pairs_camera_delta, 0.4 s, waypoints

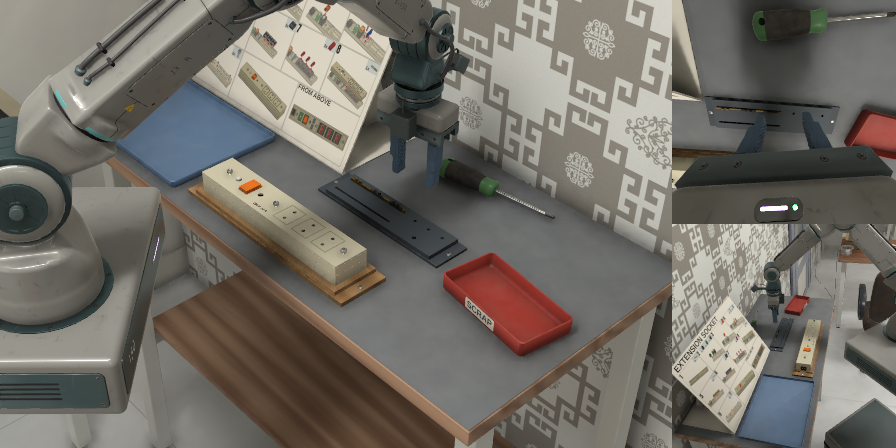R 117 -79 1541, 1 80 60, 78 37 -51, 50. Base. Camera 951, -1 -80 -60

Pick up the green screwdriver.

position x=+40 y=-31 z=+40 rotation rx=-0.7 ry=-37.1 rz=-27.5 | base forward=+0 left=+0 turn_left=+0.0
